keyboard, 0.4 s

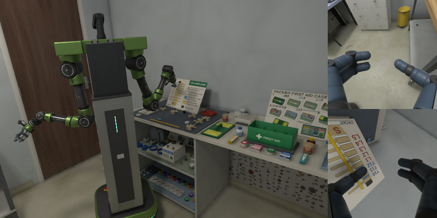R 24 443 2074, -20 50 84, -73 -65 22, 58, tips 0 -38 136, 12 37 137, -12 37 137. L -1075 644 1389, -35 48 -80, -83 24 51, 42, tips 0 30 129, 12 -29 131, -12 -29 130. Base. Camera 1507, -2 32 95, 100 6 0

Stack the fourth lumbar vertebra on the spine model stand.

R> d54 f55 s50 k11 q2 l1 x1
